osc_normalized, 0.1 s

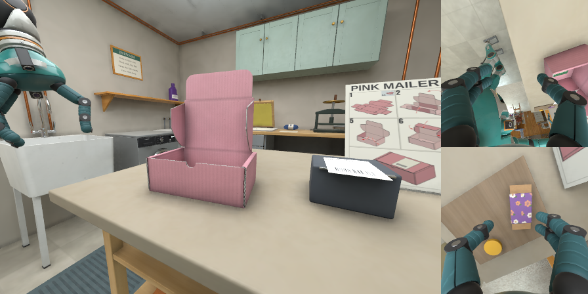R 526 -492 86, 10 13 -99, 89 -46 3, 71, tips 0 -45 146, 12 43 147, -12 43 147. L 320 445 139, 1 -42 -91, 94 -30 15, 77, tips 0 48 145, 12 -46 147, -12 -47 146. Base. Head 26 10. Camera 186 40 161, 89 43 -17, 43 -90 0

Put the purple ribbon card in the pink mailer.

[0.019, -0.010, -0.112, 0.000, 0.000, 0.000, -0.13, 0.000, 0.000, 0.000, 0.000, 0.000, 0.000, 0.000, 0.000, 0.000, 0.000, 0.000, 0.000, 0.000, 0.000, 0.000, -0.23, 0.000, 0.000, 0.000, 0.000, 0.000, 0.000, 0.000, 0.000, 0.000, 0.000, 0.000, 0.000, 0.000, 0.000]
